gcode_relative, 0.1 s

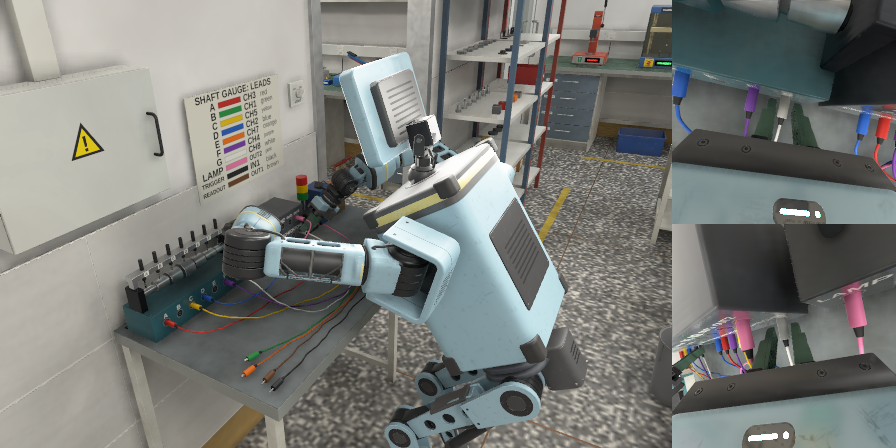R 609 -152 52, 51 42 -75, -3 -87 -50, 21. L 617 182 52, 50 0 -87, 0 -100 0, 22. Base. Camera -298 1139 829, 47 -77 -44, -86 -51 -3

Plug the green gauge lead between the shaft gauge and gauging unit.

T1 G91 G1 X-6.6 Y-7.0 Z8.6 A-0.5 B0.1 C-2.3 S20.5
T2 G91 G1 X-7.5 Y2.6 Z8.5 A0.0 B0.0 C2.3 S22.2
